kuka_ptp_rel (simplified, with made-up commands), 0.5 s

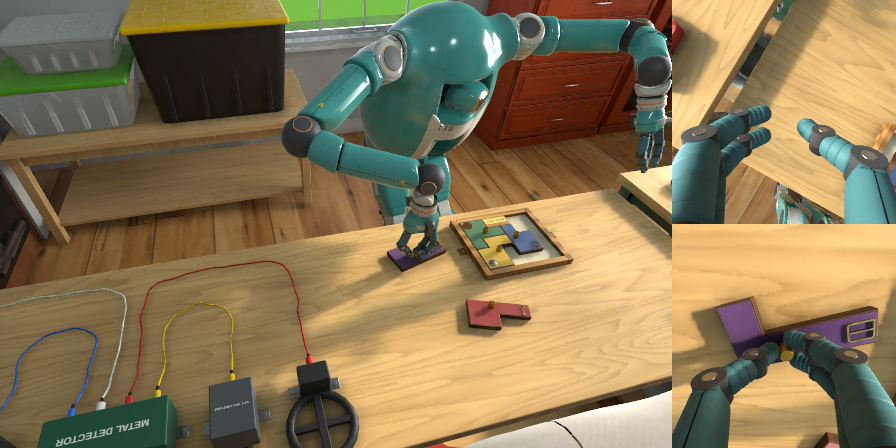R joints 56 76 -49 118 73 -81 -28, 410 -296 751, 0 0 -100, 12 99 0, 6, tips 0 -13 145, 12 8 147, -12 12 146. L joints 73 86 -44 119 -108 81 -20, 518 326 917, 38 7 -92, 29 -96 4, 24, tips 0 21 145, 12 -20 146, -12 -20 146. Torso joints 417. Base. Camera 1004 -807 1537, -67 32 -67, 42 91 1

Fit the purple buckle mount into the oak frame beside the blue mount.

R: PTP_REL {A1 1.03, A2 1.39, A3 1.22, A4 1.46, A5 2.10, A6 -1.37, A7 0.41}
R: GRIP(0.0)
R: SET_thumb({thumb_x 0.0, thumb_y 1.7, thumb_z -0.9})
R: SET_index({index_x 0.0, index_y -2.7, index_z -0.9})
R: SET_middle({middle_x 0.0, middle_y -2.3, middle_z -1.1})
L: PTP_REL {A1 -0.03, A2 0.04, A3 0.00, A4 0.05, A5 0.01, A6 -0.03, A7 0.02}
L: GRIP(23.6)
